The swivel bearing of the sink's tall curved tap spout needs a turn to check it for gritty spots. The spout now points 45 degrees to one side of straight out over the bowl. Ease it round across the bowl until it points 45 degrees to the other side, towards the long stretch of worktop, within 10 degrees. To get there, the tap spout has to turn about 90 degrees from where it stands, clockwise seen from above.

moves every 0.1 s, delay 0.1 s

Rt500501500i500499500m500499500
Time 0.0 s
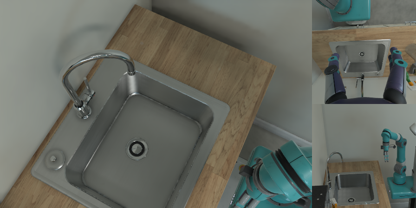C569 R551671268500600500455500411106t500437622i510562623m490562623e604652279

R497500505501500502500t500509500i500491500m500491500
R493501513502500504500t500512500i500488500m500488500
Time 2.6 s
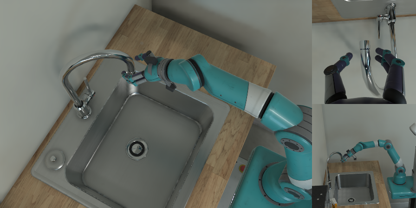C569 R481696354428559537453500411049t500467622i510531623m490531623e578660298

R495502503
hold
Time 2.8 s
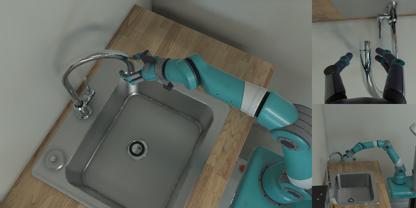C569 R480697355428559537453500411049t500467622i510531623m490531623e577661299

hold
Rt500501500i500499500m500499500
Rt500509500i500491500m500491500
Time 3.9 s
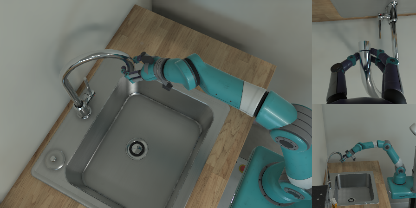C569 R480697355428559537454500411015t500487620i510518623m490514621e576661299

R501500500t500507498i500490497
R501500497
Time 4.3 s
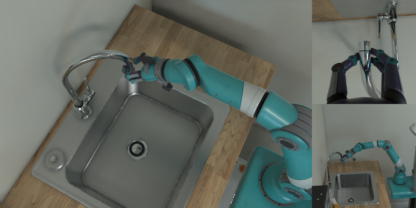C569 R480697354428559537453500411012t500487620i510517623m490511621e577661298

R503500485
R504500480t500508497i500489497
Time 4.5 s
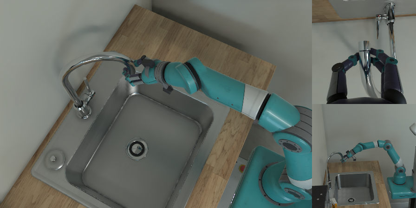C569 R481697350428559537453500412011t500488621i510516623m490509621e578659296

R504500476
R503500471m500498499
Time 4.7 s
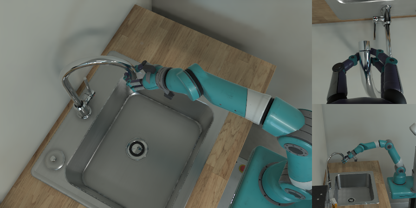C569 R481697345428559538453500412010t500489620i510517623m490509621e581658293

R501500467m500497499
R499500465i500488496
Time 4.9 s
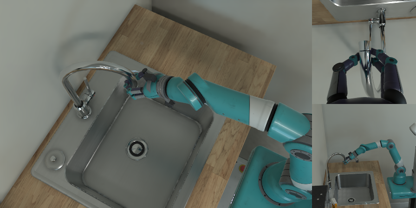C569 R482697338428558538453500412008t500490620i510516623m490508621e582657290

R497500464t500506498
R494500465m500499500
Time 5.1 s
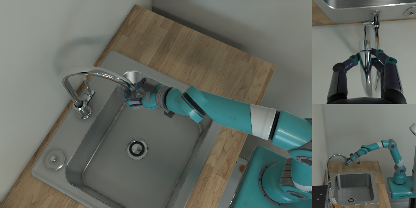C569 R481697331428558538453500412007t500491620i510516623m490507620e583656288

R492500465t500504499i500490497
R490500466t500502499i500491497m500501500
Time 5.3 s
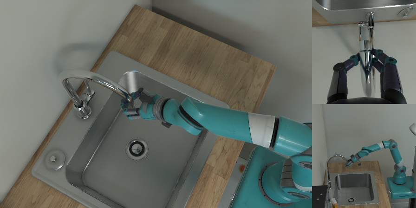C569 R478697324428558538453500412006t500491620i510516624m490507620e583656286

R487499467t500501500i500492498m500502501
R484500468t500501500i500493497m500503501
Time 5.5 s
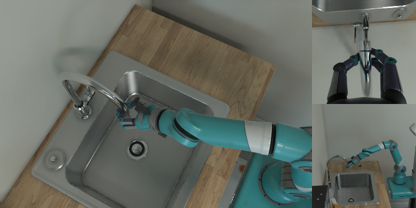C569 R475697317428559538453500412008t500489621i510516624m490508621e581656284

R481500469t500501500i500494498
R478500471m500502501
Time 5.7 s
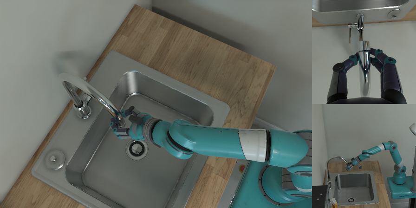C569 R472697310428559538453500412010t500487622i510515624m490509621e578658282

R476500473500500500500t500502499i500496498m500502501
R474500476
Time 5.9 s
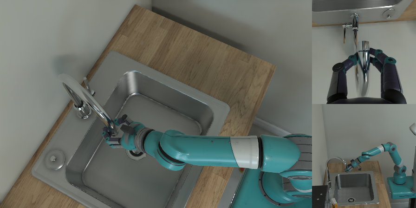C569 R467697305429559538453500412012t500486622i510515623m490510622e573660281

R471500478i500497499
R471499481t500505498
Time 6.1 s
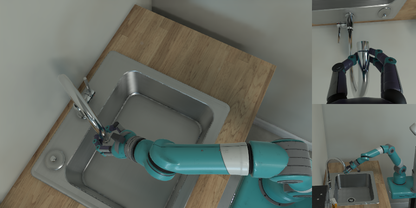C569 R461697300429559538453500412012t500486622i510515623m490511622e567663279

R472499484t500506498i500496499m500499500
R476500488t500507498
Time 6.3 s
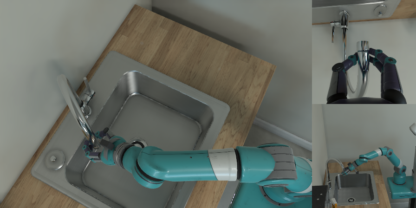C569 R455697296429559538453500412012t500486622i510515623m490511622e561668278

R480500491i500495498m500498499
R485500493t500506498
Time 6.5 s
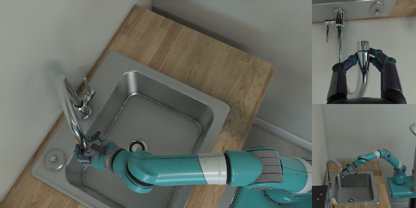C569 R450697295429559538453500412011t500487622i510514623m490510622e556672277

R490500495t500505498i500496499
R494500497t500504498i500497499m500501500
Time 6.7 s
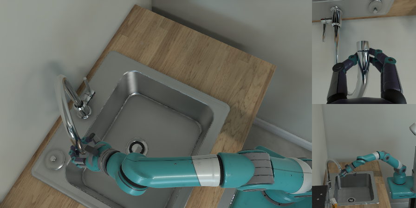C569 R448697294429559538453500412010t500487622i510514623m490509621e553675276

hold
R499500498t500503499
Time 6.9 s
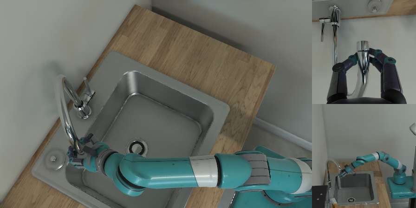C569 R447697294428559538453500412011t500487622i510514623m490510622e553675276

Rt500505498
Rt500506498i500497499m500499500
R501499498t500503499i500498500
Rt500499500i500501500m500501500
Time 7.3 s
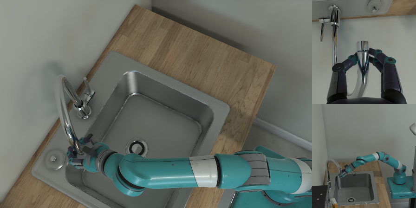C569 R447697294428559538453500412011t500486622i510514623m490510622e553675276

R501499498t500498500i500502500m500502500
R502499498t500498500i500503500m500504500
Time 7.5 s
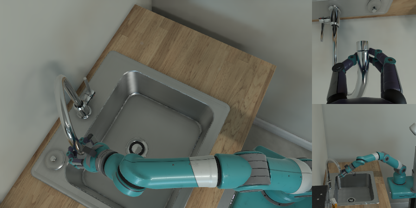C569 R447697293428559538453500412013t500485622i510514623m490510622e553675276

R502499498t500497499i500504500m500505500
R503499498t500492500i500509500m500510501
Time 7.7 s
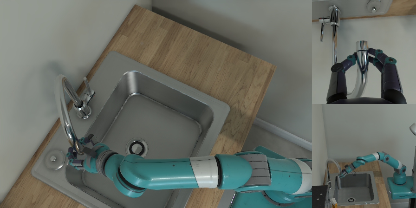C569 R448696293428559538453500412016t500483622i510516623m490511622e553675276

R505497497t500483499i500516500m500518501
R509495496t500474499i500522500m500525502
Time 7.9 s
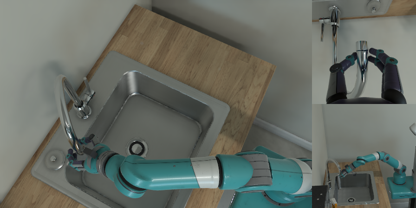C569 R448696292428559538453500412027t500478622i510521623m490517622e554674276

R514493493t500481500i500518500m500521501
R520490489t500491500
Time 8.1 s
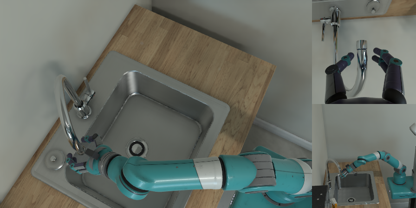C569 R451695291428558538453500412057t500462622i510534624m490532624e557671275

R528486485
R534483482
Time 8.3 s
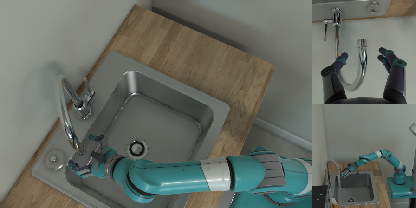C569 R454693290428558538453500412068t500457622i510540624m490539624e560669275

R535483481
R533484482
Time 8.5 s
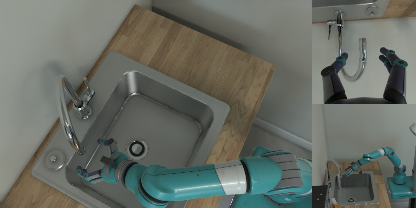C569 R463688285428558538453500412069t500457622i510541623m490541623e571661273

R528486485
R522489488
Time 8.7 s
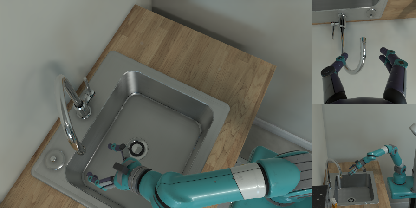C569 R470685281428558538453500412070t500457622i510541623m490541623e577658273

R514493492
R507497496
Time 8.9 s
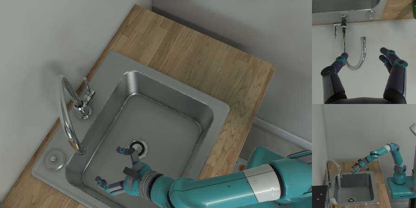C569 R475683279428558538453500412070t500457622i510541623m490541623e579657273

R503498498
hold
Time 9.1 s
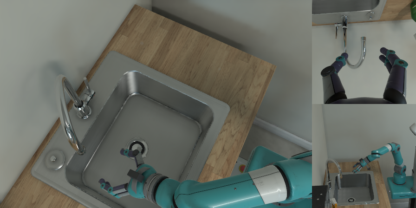C569 R476682278428558538453500412070t500457622i510541623m490541623e580657273

R500500500
hold
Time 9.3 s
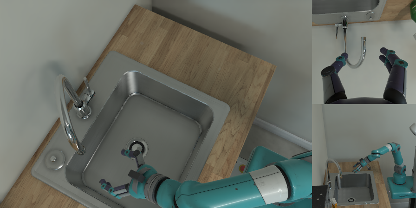C569 R476682278428559538453500412070t500457622i510541623m490541623e580657273

hold
hold
